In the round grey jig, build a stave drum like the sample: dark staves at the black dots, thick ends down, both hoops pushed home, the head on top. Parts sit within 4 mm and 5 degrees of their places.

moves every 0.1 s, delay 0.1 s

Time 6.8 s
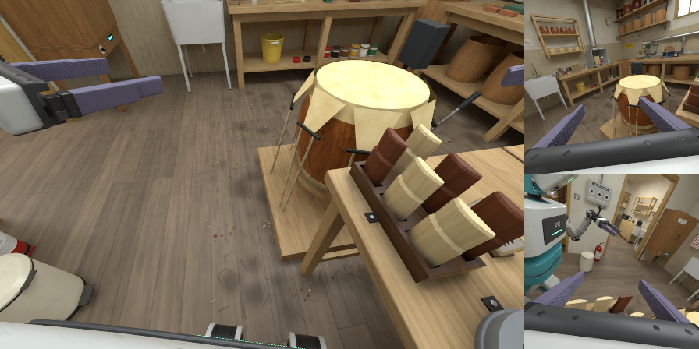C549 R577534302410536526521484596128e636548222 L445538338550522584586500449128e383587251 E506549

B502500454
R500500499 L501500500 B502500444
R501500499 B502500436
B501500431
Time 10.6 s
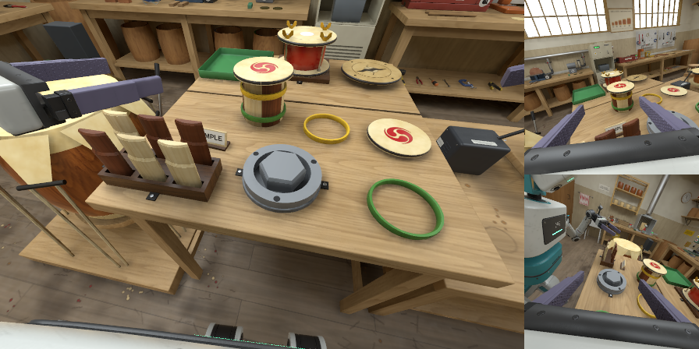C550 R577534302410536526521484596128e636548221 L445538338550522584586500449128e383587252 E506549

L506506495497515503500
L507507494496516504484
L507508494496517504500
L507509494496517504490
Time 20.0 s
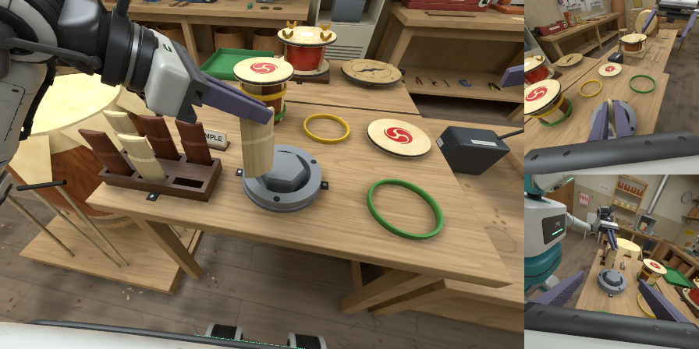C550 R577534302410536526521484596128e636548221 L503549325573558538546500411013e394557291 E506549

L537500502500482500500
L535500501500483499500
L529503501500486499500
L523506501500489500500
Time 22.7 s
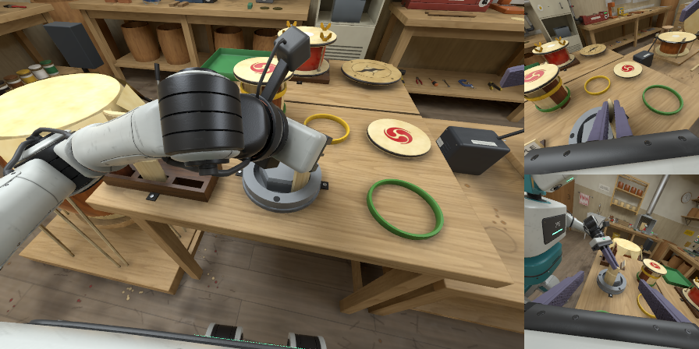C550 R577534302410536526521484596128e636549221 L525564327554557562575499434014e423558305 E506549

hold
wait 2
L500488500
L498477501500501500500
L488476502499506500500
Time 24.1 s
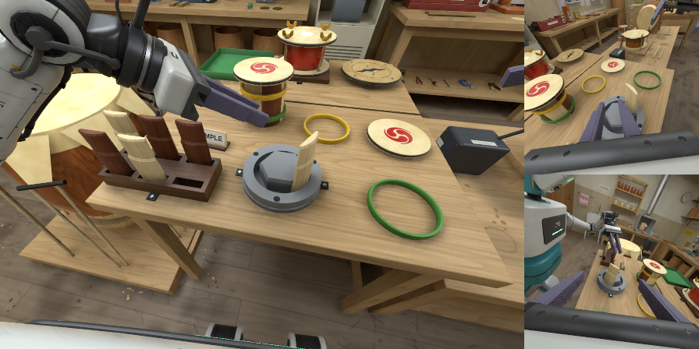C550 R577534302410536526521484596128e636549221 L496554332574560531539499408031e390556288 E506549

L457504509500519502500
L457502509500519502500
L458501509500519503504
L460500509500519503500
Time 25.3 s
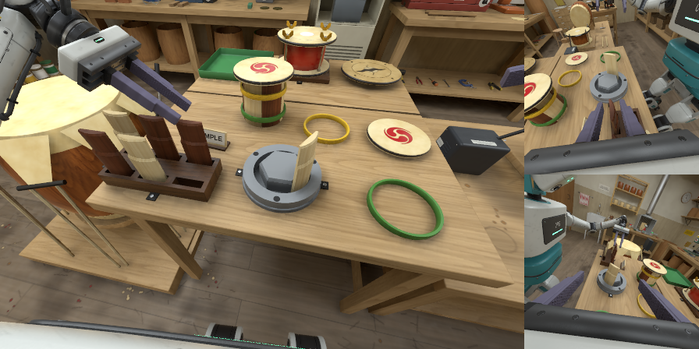C550 R577534302410536526521484596128e636549221 L460559340575564485481500402038e390554289 E506549

L506514499500500500491
L507515499
L506513499500501500484
L504509499
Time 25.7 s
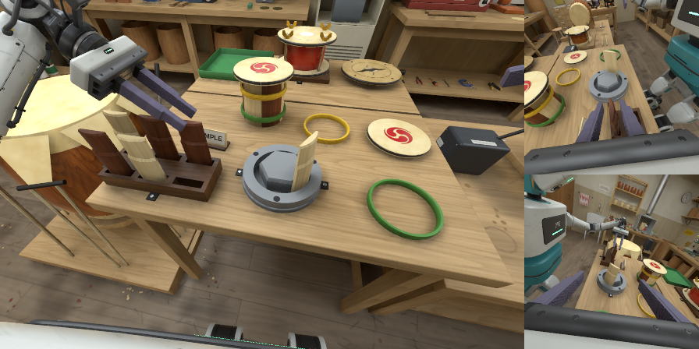C550 R577534302410536526521484596128e636548221 L462563340575564485481500402038e390556288 E506549

L502504499
hold
hold
L500500500500500500478
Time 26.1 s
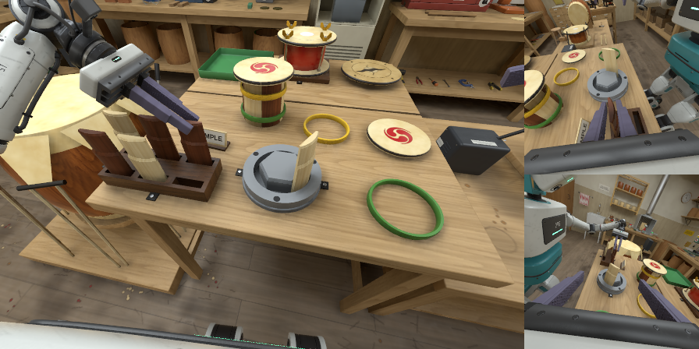C550 R577534302410536526521484596128e636548221 L463566340575564484480500402022e390557288 E506549

hold
hold
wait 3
L500492500
L500483500
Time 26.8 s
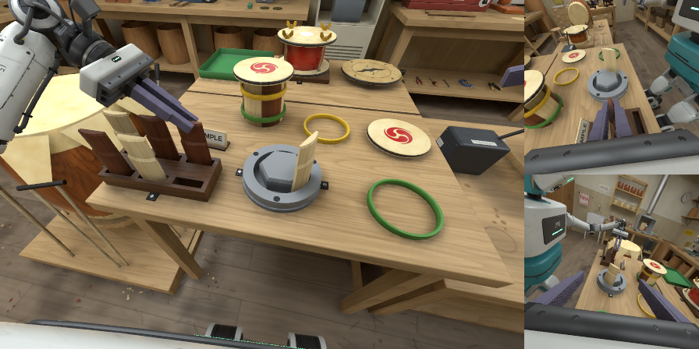C550 R577534302410536526521484596128e636548221 L463566340575564484480500402013e390557288 E506549

L500475500
L501471501500498500500
L508472502500493500500
L516477503501487500500
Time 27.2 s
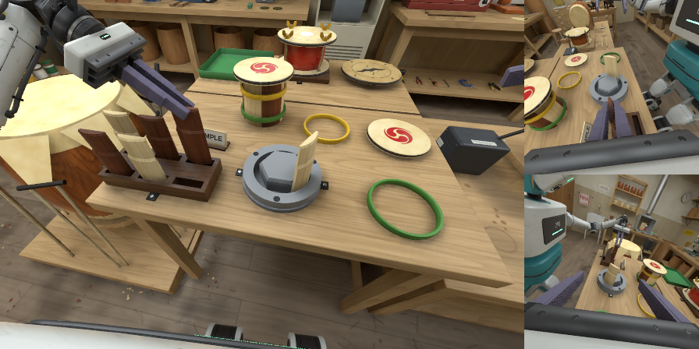C550 R577534302410536526521484596128e636548221 L464556340575564485481499402013e391553290 E506549

L519486505501483499500
L521494505500481499500
L521498505499481499500
L521499505500481499500
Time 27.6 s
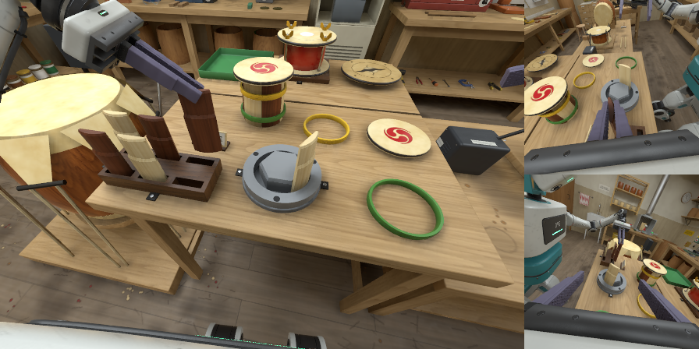C550 R577534302410536526521484596128e636548221 L472549342576565504505500400013e389552289 E506549

L521500505500482500500
L521500505500482500500
L521500505500481499500
L521499504500481499500
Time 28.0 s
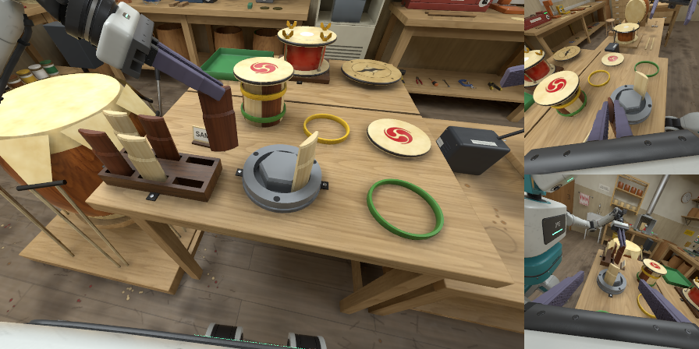C550 R577534302410536526521484596128e636548221 L481549344572565525533500406013e388551288 E506549

L521499504500481500500
L521501504499481500500
L520501504499482500500
L520500503500482500500
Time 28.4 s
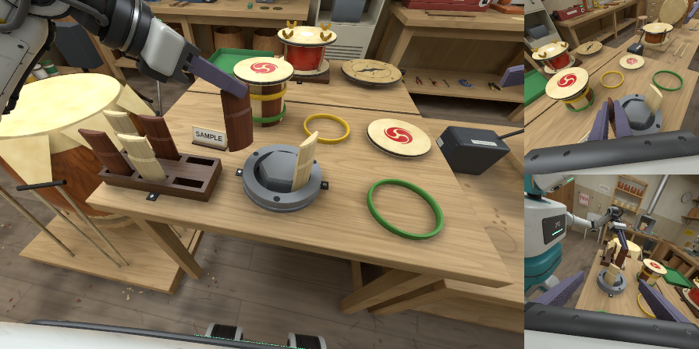C550 R577534302410536526521484596128e636548221 L491549346562564545559500419013e392549292 E506549

L520499503500481500500
L520499502500481499500
L520500501500481499500
L520500501500481500500
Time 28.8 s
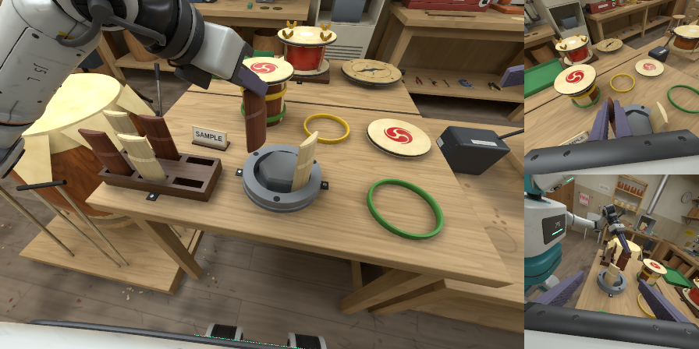C550 R577534302410536526521484596128e636548221 L500549347547564561579500439013e405545301 E506549

L519499501500481500500
L519500499500481500500e543480513
L519500497500481500500e540473509
L518499496500481500500e540465504
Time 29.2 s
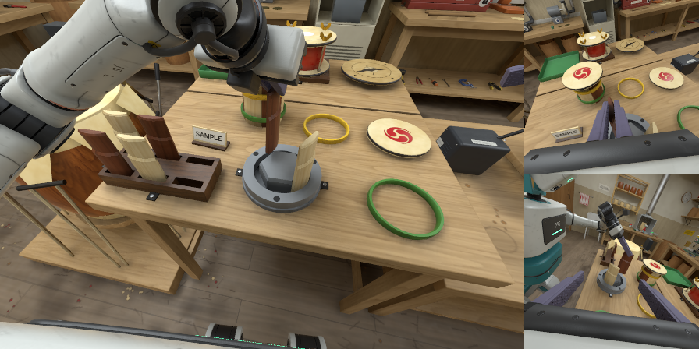C550 R577534302410536526521484596128e636548221 L508549347527564572594500465013e423538308 E506549

L517500495500482499500e538464500
L516501495500482499500e539466496
L516500494499482499500e541468493
L516501493499482500500e543471489
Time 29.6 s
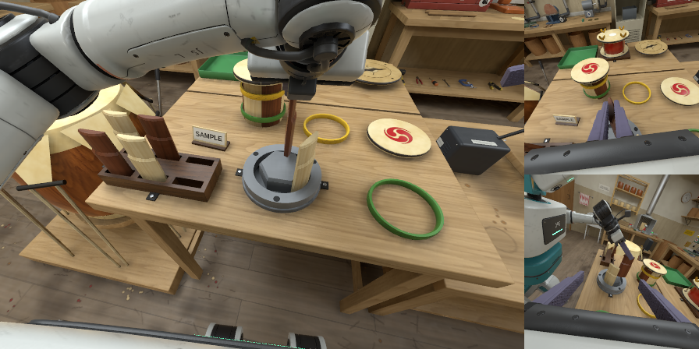C550 R577534302410536526521484596128e636548221 L516549345505564577600500494013e441523308 E506549

L516503493500482500500e543475486
L515506493500483500500e541480484
L512508493500485500500e534486485
L509508494500489499500e526491488
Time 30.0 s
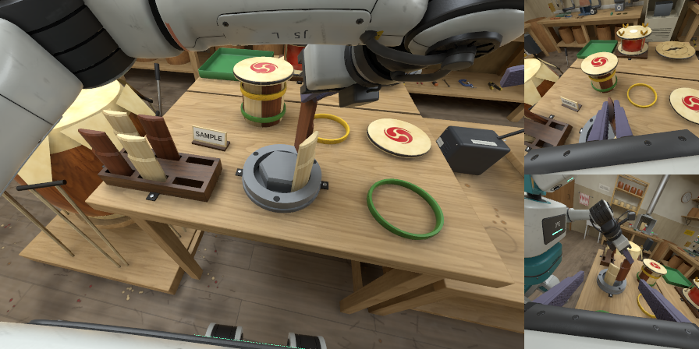C550 R577534302410536526521484596128e636548221 L523550342483564575598501522013e460512302 E506549

L505505497500494499500e513496493
L502502500e504499498
hold
hold
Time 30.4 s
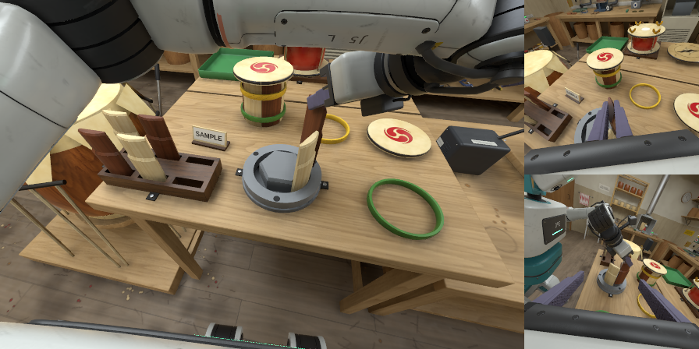C550 R577534302410536526521484596128e636548221 L526553341475564572594500533013e468509299 E506549

L499504499
L497508499e497497500
L497510499501500500500e497495499
L498509499e498497499
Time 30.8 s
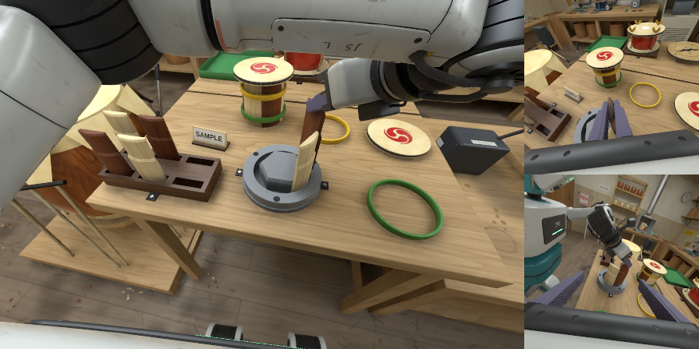C550 R577534302410536526521484596128e636549221 L525555341475564572595500532013e467509299 E506549

L499511499e499498499
L499512500e500500500
L500512500e501499499
L500512500e501498499
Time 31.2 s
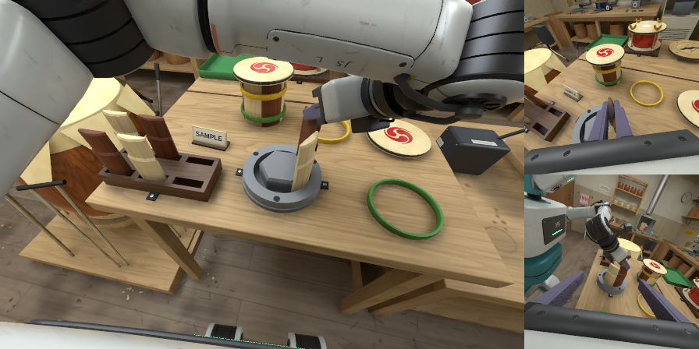C550 R577534302410536526521484596128e636548221 L524559341475564573595499532013e467508299 E506549

L500509499e500500500
L500506499e501501500
L500503500
hold
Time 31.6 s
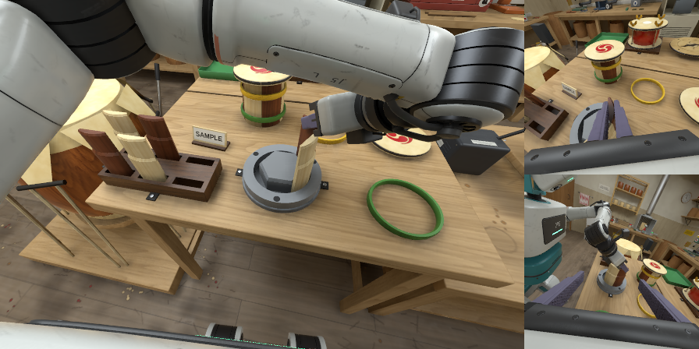C550 R577534302410536526521484596128e636549221 L524564340475564573595499532013e467508298 E506549

hold
L500501500500500500510
hold
hold
hold
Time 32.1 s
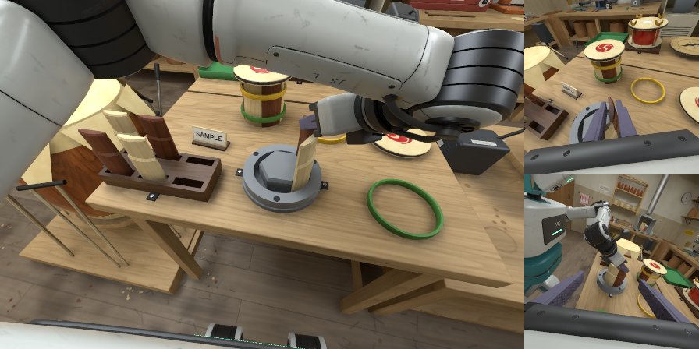C550 R577534302410536526521484596128e636548221 L524564340475564573595499532023e467508298 E506549

hold
hold
hold
hold
L500488500e499489495
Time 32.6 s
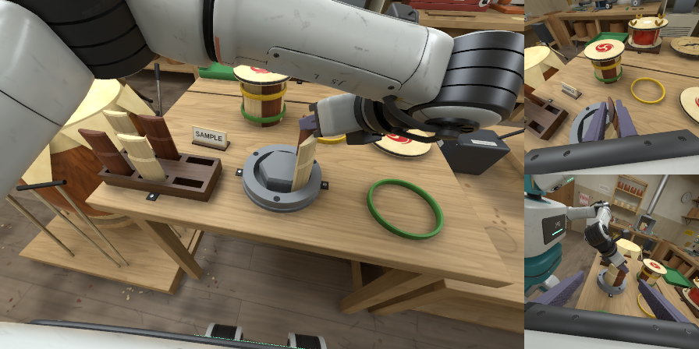C550 R577534302410536526521484596128e636548221 L524564340475564573595499532023e467508298 E506549

L497477501e496478491
L483477506499497500500e487479495
L468484513498494500503e478480497
L458492517498492499500e471485501
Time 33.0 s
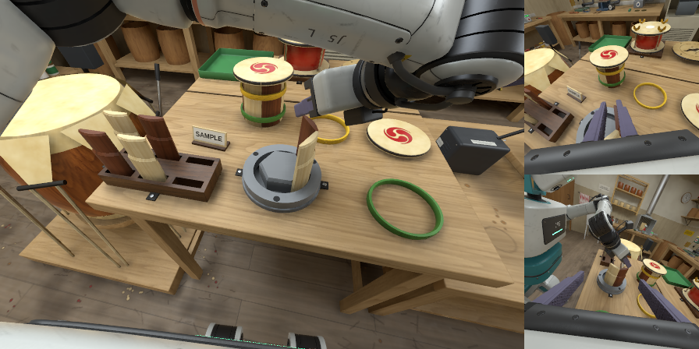C549 R577534302410536526521484596128e636548221 L519556343473564572594500535023e464501296 E506549

L452497518499490499505e467493505
L449501517499489499500e468497506
L448501515498487499500e471491500
L448500512498486499500e473491497
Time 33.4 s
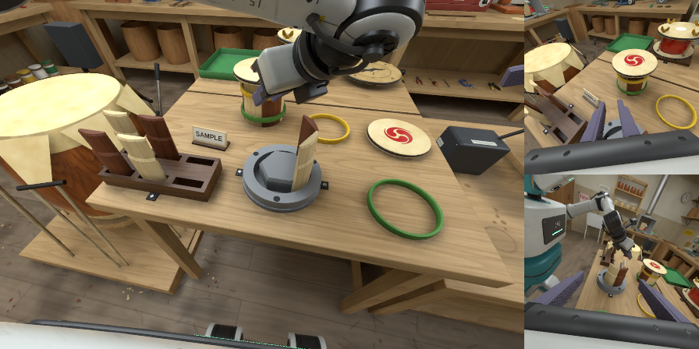C550 R577534302410536526521484596128e636549221 L498555350464567565587499549028e450497298 E506549

L448500509498485499504e473497500
L446501507498483499500e476495498
L446501506498482499500e478492494
L447499503498482499500e477496495
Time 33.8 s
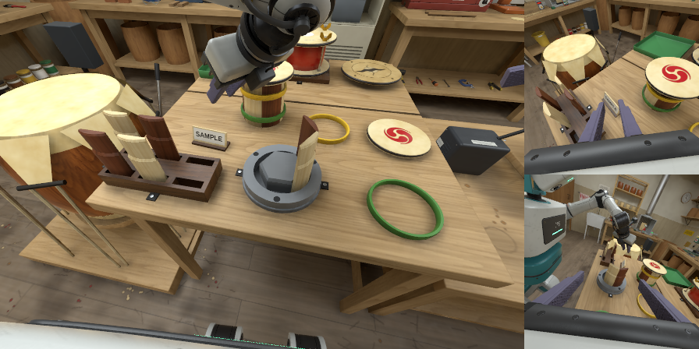C550 R577534302410536526521484596128e636549221 L474555354451569553572499569032e438494297 E506549

L447499501498482498504e474500497
L446500499498482498500
L446500496499482499500
L447500493499482499500
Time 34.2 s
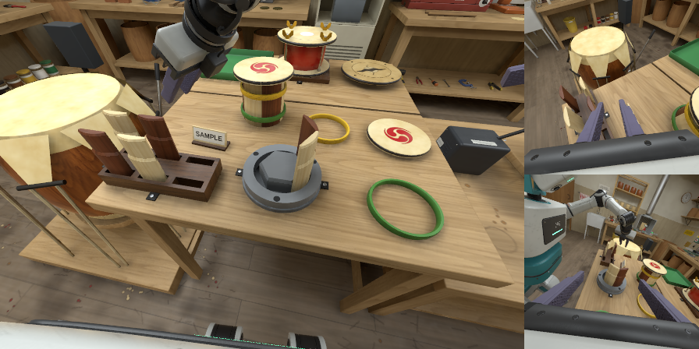C550 R577534302410536526521484596128e636548221 L450555354441572535551500586036e427493295 E506549

L448501491499483499500
L450503490499484499500
L455506490499486499503
L465509493500490499500
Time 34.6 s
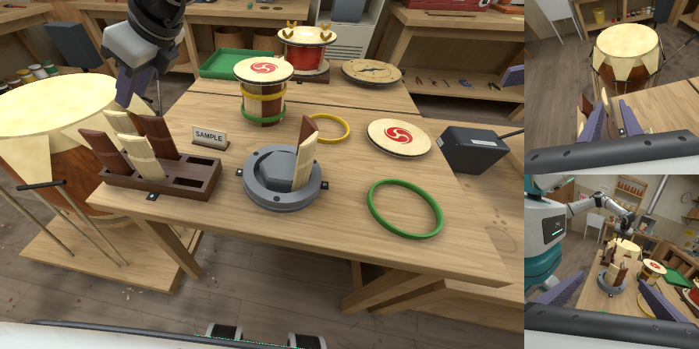C550 R577534302410536526521484596128e636548221 L427556350435574518527500596036e413495292 E506549

L476511497500494500500
L488508499
hold
hold
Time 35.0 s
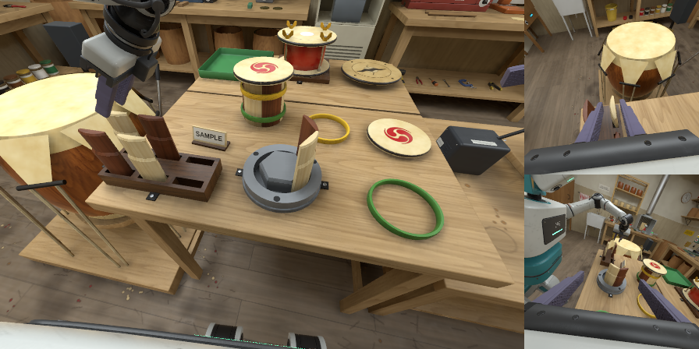C550 R577534302410536526521484596128e636548221 L418560348435574513520500598039e407498290 E506549

hold
hold
L497507501
L495514501500499500490e498503501
L494516501
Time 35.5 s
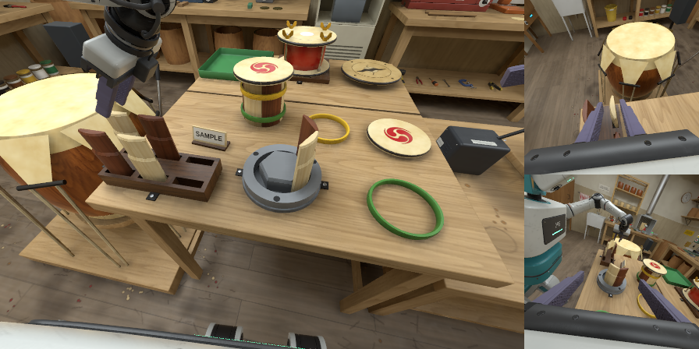C550 R577534302410536526521484596128e636548221 L418561349434574513520500598039e406498291 E506549

L496514501500500500483
L497510500
L498505500
hold
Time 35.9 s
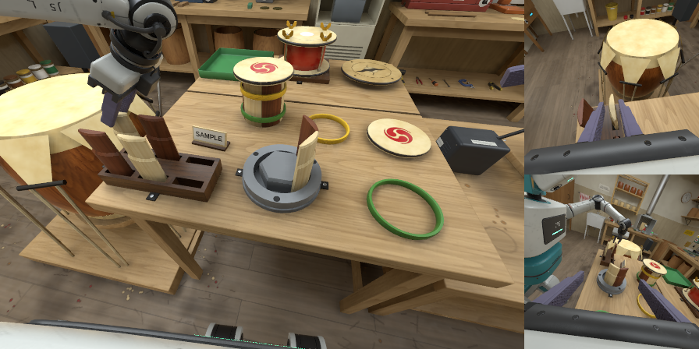C550 R577534302410536526521484596128e636549221 L416567349434574512519500598022e405500291 E506549

hold
L500500500500500500478
hold
hold
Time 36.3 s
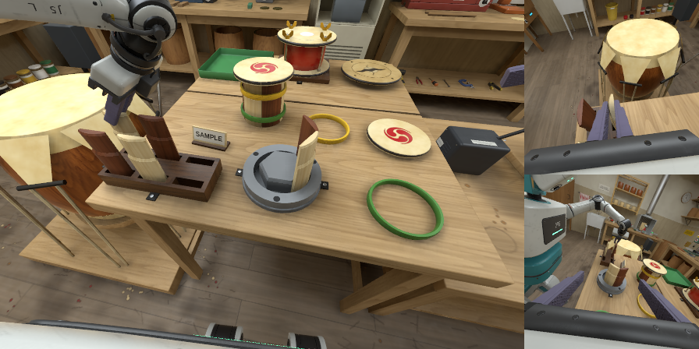C550 R577534302410536526521484596128e636549221 L415567349434574513519500598013e405501291 E506549

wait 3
L500491500
L500481500
L501473500
L501471501500501500500
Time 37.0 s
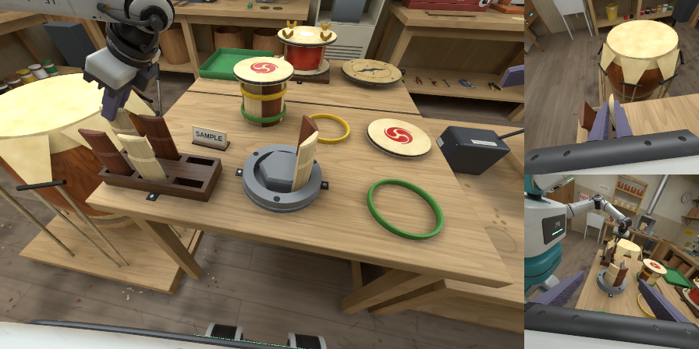C550 R577534302410536526521484596128e636549221 L415563349434574513519500598013e405499291 E506549

L505473506500507500500
L509479511500514500500
L512486514501517500500
L513493514501518500500
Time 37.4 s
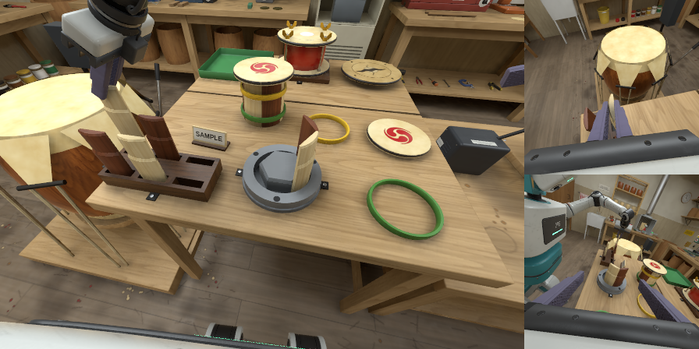C550 R577534302410536526521484596128e636549221 L418552352436575520530500596013e405495288 E506549

L513497514500519500500
L514499513500520500500e493498494
L515500512500519500500
L515500511500519500500
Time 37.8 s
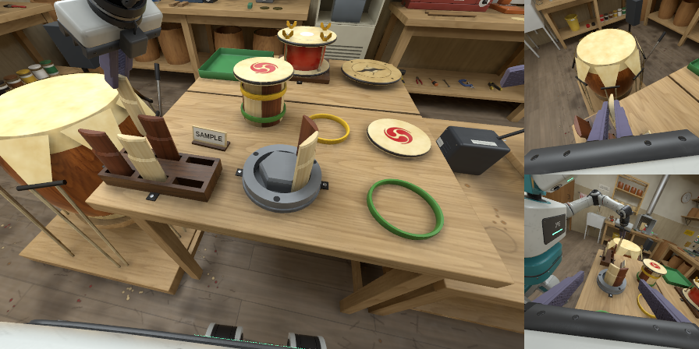C550 R577534302410536526521484596128e636549221 L424550358445574537556500583013e403494285 E506549

L516500511500519500500
L516500510500519500500
L517500508500519500500
L517500507500519499500
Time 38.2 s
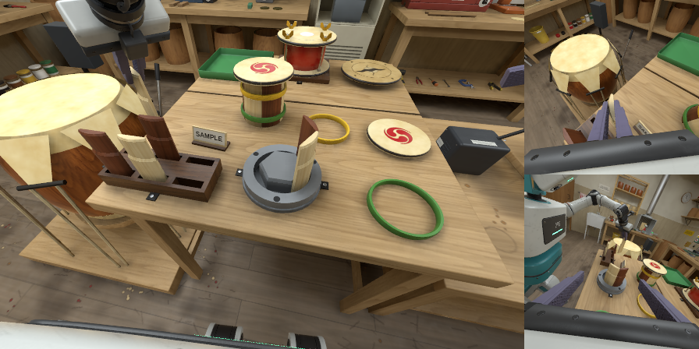C550 R577534302410536526521484596128e636549221 L431550363458574552578500563013e399495283 E506549

L519500505500519499500
L520500503500519500500
L521500501500519500500e491503494
L522500499500519500500e492502494
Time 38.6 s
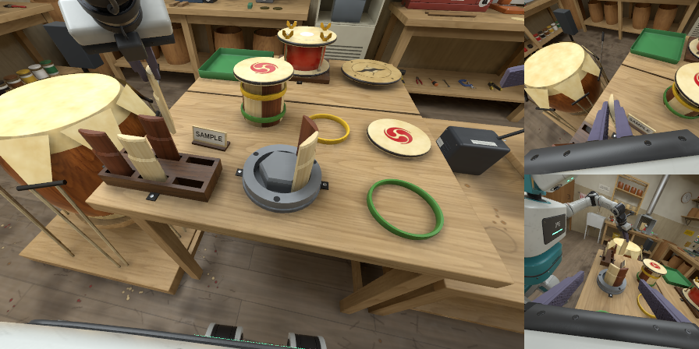C550 R577534302410536526521484596128e636549221 L439550365475574562593500538013e394498281 E506549

L523500498500519500500
L523500497500518500500
L524500496500518500500
L524500496500519499500
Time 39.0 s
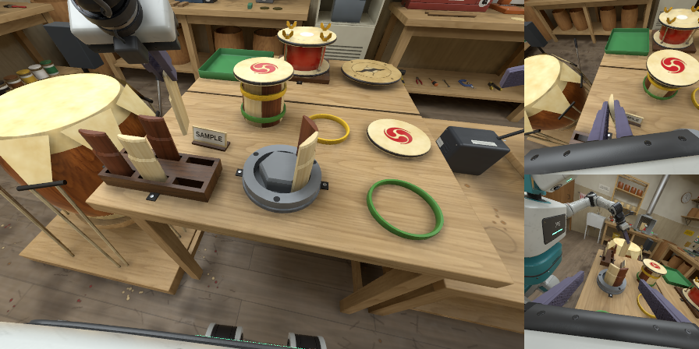C550 R577534302410536526521484596128e636549221 L449550364493574566600500510013e390500279 E506549

L524500496500519499500
L524500496500519500500
L525500495500519500500
L525499496500519500500e498504500
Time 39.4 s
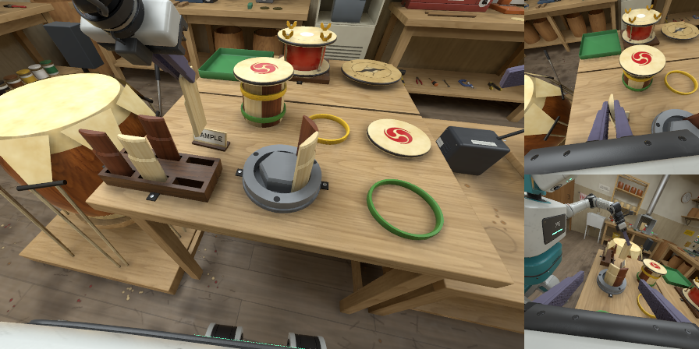C550 R577534302410536526521484596128e636549221 L460550362513574565598500480013e387503279 E506549

L524500496500519500500e499503501
L524500495500519500500
L524500495500519500500
L525500495500519499500
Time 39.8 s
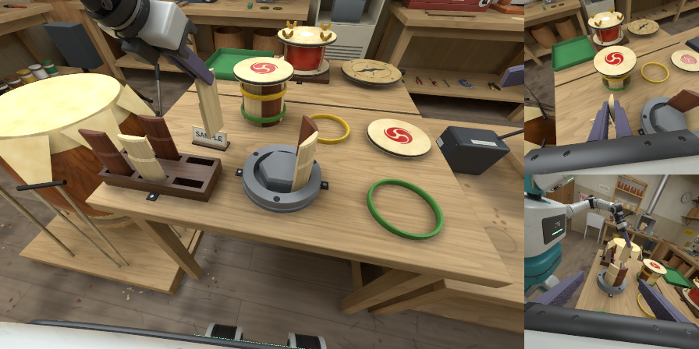C550 R577534302410536526521484596128e636549221 L471550360531575559588500453013e387505280 E506549

L525500495500519499500
L524500495500519500500
L525499495501519500500
L525500494501519500500
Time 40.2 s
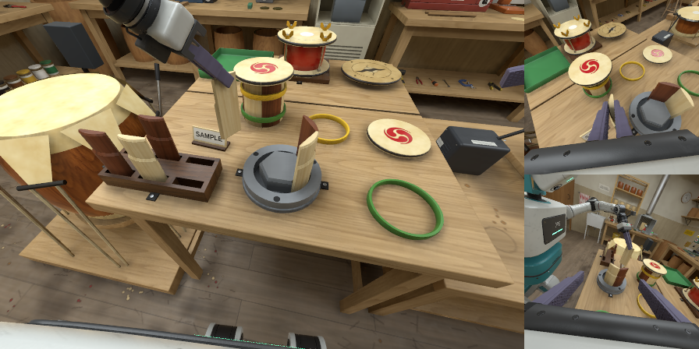C550 R577534302410536526521484596128e636549221 L482550358548575547570500429013e389508284 E506549

L524500494500519500500
L524500494500519500500
L524500494500519500500
L524500494500519500500
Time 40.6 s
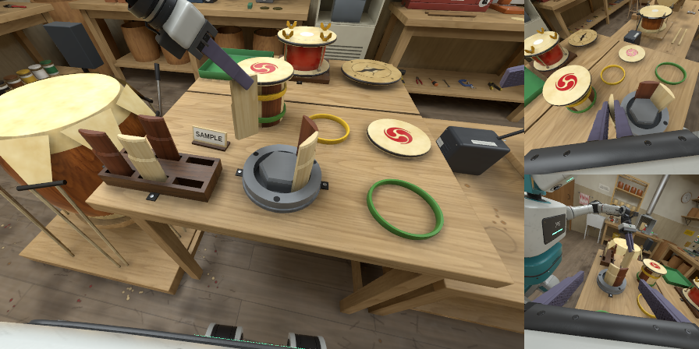C550 R577534302410536526521484596128e636549221 L493550356559574531547500412013e394512290 E506549

L524500494501519500500
L524500494501519500500
L524500494500519500500
L524500494500519500500e529503515
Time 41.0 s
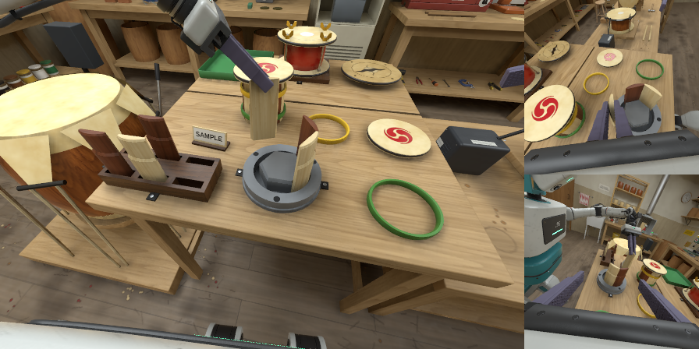C550 R577534302410536526521484596128e636549221 L504550353566574513519500402013e403515297 E506549

L523503495500518500500
L521506495501517500500
L518509496501514499500
L513509497500510499500
